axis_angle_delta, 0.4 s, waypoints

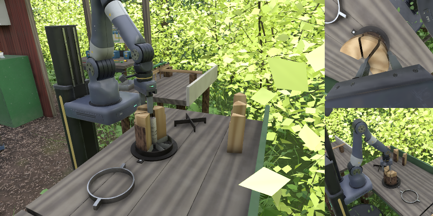R 350 -75 166, 1 0 -100, -86 52 -1, 51. Base. Camera 808 -783 497, -44 82 -37, 89 46 -4

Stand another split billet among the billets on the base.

position: 0.0 0.0 -1.0; gripper: 4.0
base: 0.0 0.0 0.0
